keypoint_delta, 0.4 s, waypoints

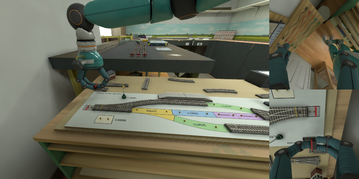R -161 195 355, -1 100 0, -100 -1 5, 8, tips 0 -14 129, 12 11 130, -12 11 130. L -388 -88 -228, 0 100 0, 79 0 61, 126, tips 0 75 145, 12 -74 147, -12 -74 147. Base. Head -43 30. Camera 254, 0 49 87, 100 0 0

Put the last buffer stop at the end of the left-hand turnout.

R486500483490501500506501500t500505497i500495498m500495498 L500500500 B500500500 E501500
